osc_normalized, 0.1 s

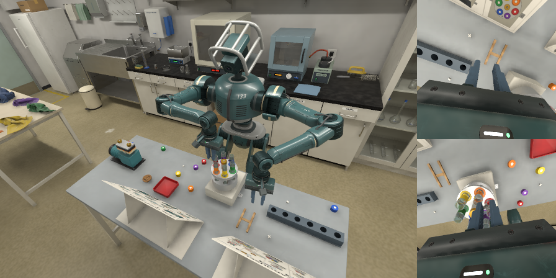R 423 35 275, 1 -1 -100, 0 -100 1, 15. L 493 293 180, 16 4 -99, 17 -98 -1, 28. Base. Camera 1011 416 943, -65 -43 -63, -49 87 -8

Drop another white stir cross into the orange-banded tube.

[-0.004, 0.033, -0.017, 0.001, -0.011, 0.009, 0.77, 0.037, 0.095, -0.099, -0.002, 0.038, 0.023, 0.50, 0.000, 0.000, 0.000]
